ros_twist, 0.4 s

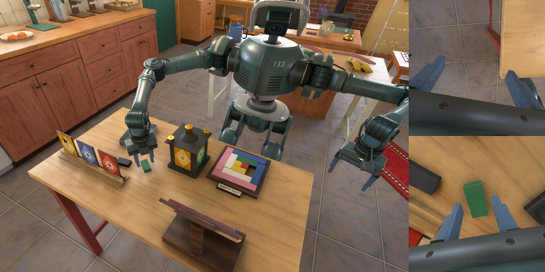R 563 -308 836, 0 1 -100, -81 59 0, 46. L 378 400 940, 0 0 -100, -30 -95 0, 96. Base. Camera 1029 168 1510, -69 -32 -64, -44 90 3

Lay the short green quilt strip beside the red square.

right_twist: {linear: {x: 0.000, y: 0.001, z: -0.020}, angular: {x: 0.00, y: 0.00, z: 0.00}}
right_gripper: {position: 0.046}
left_twist: {linear: {x: 0.000, y: 0.000, z: 0.000}, angular: {x: 0.00, y: 0.00, z: 0.00}}
left_gripper: {position: 0.096}
cmd_vel: {linear: {x: 0.000, y: 0.000}, angular: {z: 0.000}}
